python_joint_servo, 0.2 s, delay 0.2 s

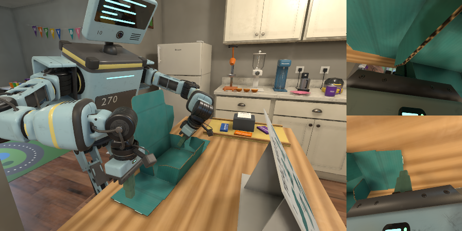R joints 97 53 -80 92 81 -88 27, 527 -329 916, 0 1 -100, 20 -98 -1, 0. L joints 94 16 -84 74 100 -99 64, 453 66 882, -49 -5 -87, 10 -100 1, 2. Torso joints 450. Base. Camera 860 -606 1274, -53 79 -30, 83 55 -1
right.servo_j([1.692, 0.922, -1.397, 1.608, 1.422, -1.543, 0.475])
right.gripper.move(0.000)
left.servo_j([1.644, 0.288, -1.470, 1.284, 1.751, -1.734, 1.109])
left.gripper.move(0.002)
torso.move(0.450)
base.move(0.000, 0.000, 0.000)

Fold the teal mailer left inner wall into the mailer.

right.servo_j([1.602, 0.933, -1.417, 1.583, 1.369, -1.444, 0.552])
left.servo_j([1.632, 0.295, -1.480, 1.308, 1.731, -1.710, 1.117])
left.gripper.move(0.000)
torso.move(0.449)
